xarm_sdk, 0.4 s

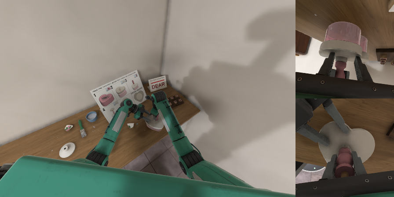R 563 -2 114, 1 1 -100, 91 -42 0, 33. L 568 51 81, -1 -79 -62, 100 -2 1, 46. Base. Camera 130 10 781, 67 8 -74, 12 -99 0
right.set_servo_cartesian([562.6, -2.2, 113.9, 179.9, -0.5, 65.1])
right.set_gripper_position(251)
left.set_servo_cartesian([568.2, 51.2, 81.0, 179.3, 51.7, 88.1])
left.set_gripper_position(354)
base.move(0.0, 0.0, 0.0)

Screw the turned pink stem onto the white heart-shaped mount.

right.set_servo_cartesian([563.7, -1.5, 113.0, 179.8, -0.6, 65.0])
right.set_gripper_position(367)
left.set_servo_cartesian([566.8, 51.2, 68.4, 178.9, 50.3, 87.8])
base.move(-0.2, 0.0, 0.0)
